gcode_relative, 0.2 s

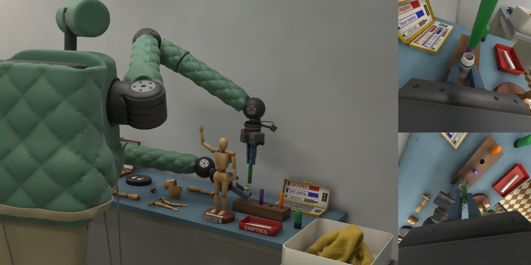R 545 -541 204, 0 -1 -100, -81 -59 1, 14. L 548 -533 64, -23 -88 -41, -97 25 0, 23. Base. Camera -1552 -742 691, 97 19 -18, 20 -98 5

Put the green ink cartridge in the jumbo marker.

T1 G91 G1 X1.6 Y4.9 Z-2.0 A0.0 B0.0 C0.0 S0.0
T2 G91 G1 X-0.6 Y-0.8 Z-0.1 A0.0 B0.0 C0.0 S0.0
